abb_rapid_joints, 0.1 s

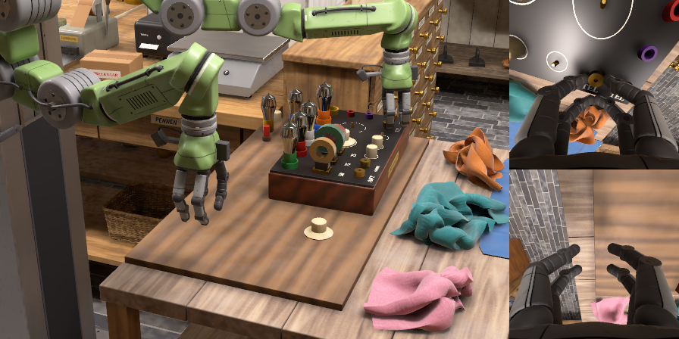R joints 11 -22 93 46 112 157 12, 472 -269 151, 0 0 -100, 0 100 0, 40, tips 18 -28 146, 18 28 146, -18 28 146, -18 -28 146. L joints 17 46 32 17 36 -111 -50, 675 375 103, 7 2 -100, -35 94 0, 18, tips 19 19 147, 18 -15 147, -18 -5 146, -18 7 147. Torso joints 743. Base. Camera 1027 -1399 821, -34 84 -43, 93 37 0
T_ROB_R: MoveAbsJ [10.5,-22.5,92.9,45.8,112.1,157.1,11.6], vmax, fine, tool0;
T_ROB_R: g_MoveTo 39.8;
T_ROB_R: Set_thumb [18.4,-27.9,146.2];
T_ROB_R: Set_index [18.4,27.9,146.5];
T_ROB_R: Set_middle [-18.4,28.2,146.3];
T_ROB_R: Set_ring [-18.4,-28.2,146.4];
T_ROB_L: MoveAbsJ [16.6,45.9,32.3,17.3,36.1,-111.4,-49.6], vmax, fine, tool0;
T_ROB_L: g_MoveTo 17.6;
T_ROB_L: Set_thumb [18.5,18.5,146.7];
T_ROB_L: Set_index [18.4,-15.1,146.5];
T_ROB_L: Set_middle [-18.4,-5.2,146.3];
T_ROB_L: Set_ring [-18.4,6.8,146.6];
Set_torso [743.1];
Set_base [0.0,0.0,0.0];

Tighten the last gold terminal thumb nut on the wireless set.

T_ROB_R: MoveAbsJ [10.5,-22.6,92.9,45.9,112.1,157.1,11.5], vmax, fine, tool0;
T_ROB_R: g_MoveTo 40.1;
T_ROB_R: Set_thumb [18.4,-28.1,146.3];
T_ROB_R: Set_index [18.4,28.2,146.5];
T_ROB_R: Set_middle [-18.4,28.5,146.5];
T_ROB_R: Set_ring [-18.4,-28.5,146.5];
T_ROB_L: MoveAbsJ [16.5,45.8,32.2,17.7,36.6,-111.8,-52.8], vmax, fine, tool0;
T_ROB_L: g_MoveTo 1.6;
T_ROB_L: Set_thumb [18.1,7.4,143.0];
T_ROB_L: Set_index [18.4,1.0,139.9];
T_ROB_L: Set_middle [-18.4,9.1,139.1];
T_ROB_L: Set_ring [-18.4,-6.4,139.4];
Set_base [-0.1,0.0,0.0];
